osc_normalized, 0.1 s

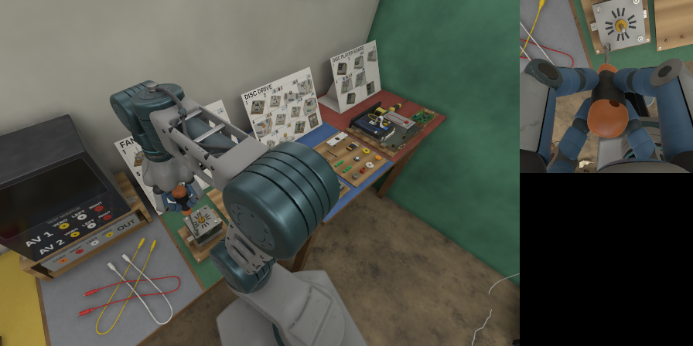R 395 194 1090, 0 1 -100, -65 -76 0, 29, tips 0 -24 157, 23 0 157, 0 24 157, -21 0 157. Base. Camera 13 134 1563, 62 -24 -75, -37 -93 0

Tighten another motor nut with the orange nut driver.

[-0.002, 0.001, 0.001, 0.002, -0.008, -0.040, 0.82, 0.000, -0.019, 0.007, 0.044, -0.006, 0.019, -0.009, 0.047, 0.022, -0.025, -0.006, 0.009, 0.000, 0.000, 0.000]
